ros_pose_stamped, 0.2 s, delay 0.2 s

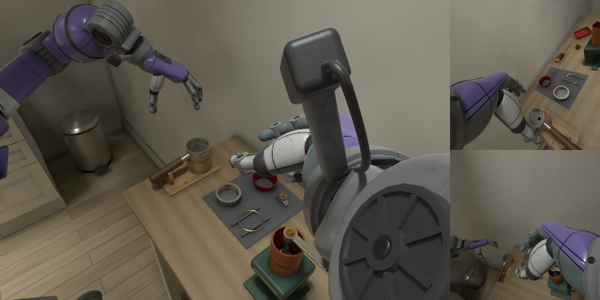R 478 -227 447, -27 77 -58, 96 27 -8, 32, tips 15 22 124, 24 69 126, 6 70 125, -10 40 66. L 511 179 260, -1 0 -100, -96 28 1, 90, tips 15 6 124, 21 -99 125, 4 -100 125, -12 -100 122. Base. Camera 346 -409 646, 34 67 -66, 89 -46 -1
right_pose: {position: {x: 0.4781, y: -0.2269, z: 0.4471}, orientation: {x: -0.551, y: -0.697, z: -0.247, w: 0.387}}
right_gripper: {position: 0.0324}
right_thumb: {thumb_x: 0.0152, thumb_y: 0.0222, thumb_z: 0.1244}
right_index: {index_x: 0.0239, index_y: 0.0694, index_z: 0.1257}
right_middle: {middle_x: 0.0058, middle_y: 0.0699, middle_z: 0.1255}
right_ring: {ring_x: -0.0098, ring_y: 0.0403, ring_z: 0.0658}
left_pose: {position: {x: 0.5107, y: 0.1786, z: 0.2600}, orientation: {x: 0.601, y: -0.799, z: -0.004, w: 0.001}}
left_gripper: {position: 0.0904}
left_thumb: {thumb_x: 0.0153, thumb_y: 0.0059, thumb_z: 0.1244}
left_index: {index_x: 0.0210, index_y: -0.0992, index_z: 0.1253}
left_middle: {middle_x: 0.0040, middle_y: -0.0998, middle_z: 0.1252}
left_ring: {ring_x: -0.0124, ring_y: -0.1003, ring_z: 0.1216}
base: {forward: 0.0000, left: 0.0000, turn_left: 0.000}

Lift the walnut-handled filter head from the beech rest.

right_pose: {position: {x: 0.5078, y: -0.2384, z: 0.3915}, orientation: {x: -0.545, y: -0.529, z: -0.404, w: 0.511}}
right_gripper: {position: 0.0205}
right_thumb: {thumb_x: 0.0152, thumb_y: 0.0285, thumb_z: 0.1239}
right_index: {index_x: 0.0234, index_y: 0.0645, index_z: 0.1252}
right_middle: {middle_x: 0.0058, middle_y: 0.0664, middle_z: 0.1255}
right_ring: {ring_x: -0.0099, ring_y: 0.0398, ring_z: 0.0663}
left_pose: {position: {x: 0.5490, y: 0.1940, z: 0.1647}, orientation: {x: 0.544, y: -0.839, z: -0.001, w: 0.002}}
left_thumb: {thumb_x: 0.0153, thumb_y: 0.0059, thumb_z: 0.1243}
left_middle: {middle_x: 0.0040, middle_y: -0.0998, middle_z: 0.1253}
left_ring: {ring_x: -0.0125, ring_y: -0.1001, ring_z: 0.1216}
base: {forward: 0.0000, left: 0.0001, turn_left: 0.000}
